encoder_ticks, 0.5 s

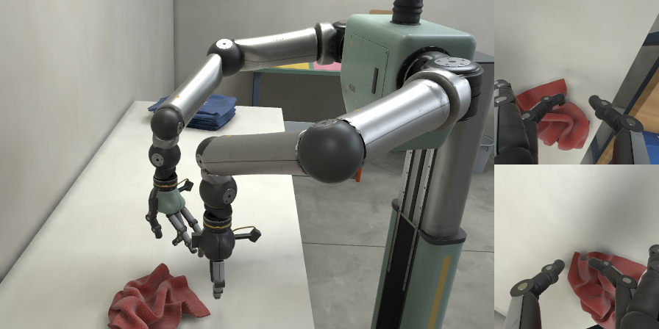R joints 84 7 -113 63 -67 6 12, 598 -64 902, -1 -1 -100, -71 70 0, 36, tips 0 -28 145, 23 102 129, 0 26 147, -23 102 129. L joints 83 33 -106 96 -71 -8 59, 512 172 919, 0 0 -100, 5 100 0, 37, tips 0 28 145, 23 -99 132, 0 -27 147, -23 -103 129. Torso joints 856. Base. Camera 686 1075 1625, -23 -88 -41, -97 23 5
3008,2132,760,2761,1291,2113,2187,36,0,-28,145,23,102,129,0,26,147,-23,102,129,2997,2424,839,3136,1242,1959,2722,37,0,28,145,23,-99,132,0,-27,147,-23,-103,129,856,0,0,2048

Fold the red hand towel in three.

2968,2073,766,2650,1298,2115,2244,36,0,-28,145,23,102,129,0,26,147,-23,102,129,2961,2454,866,3138,1236,1934,2911,37,0,28,145,23,-103,129,0,-26,147,-23,-102,129,856,0,0,2048
